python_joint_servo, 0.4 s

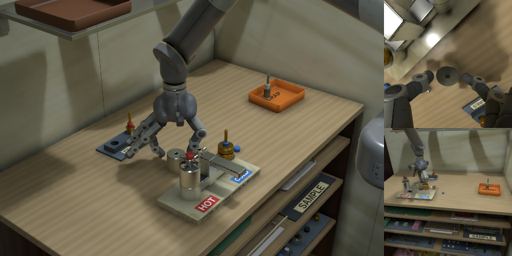R joints 4 67 2 75 -14 44 -57, 702 -32 66, 0 0 -100, 72 70 0, 57, tips 0 -41 176, 30 125 157, 0 39 178, -30 125 157. Torso joints 909. Camera -88 923 860, 53 -68 -51, -79 -61 0
arm.servo_j([0.068, 1.169, 0.029, 1.314, -0.248, 0.771, -0.993])
arm.gripper.move(0.057)
arm.move_thumb(0.000, -0.041, 0.176)
arm.move_index(0.030, 0.125, 0.157)
arm.move_middle(0.000, 0.039, 0.178)
arm.move_ring(-0.030, 0.125, 0.157)
torso.move(0.909)

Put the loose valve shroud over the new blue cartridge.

arm.servo_j([0.068, 1.208, 0.030, 1.291, -0.244, 0.748, -0.985])
arm.gripper.move(0.048)
arm.move_thumb(0.000, -0.036, 0.176)
arm.move_index(0.030, 0.125, 0.156)
arm.move_middle(0.000, 0.034, 0.178)
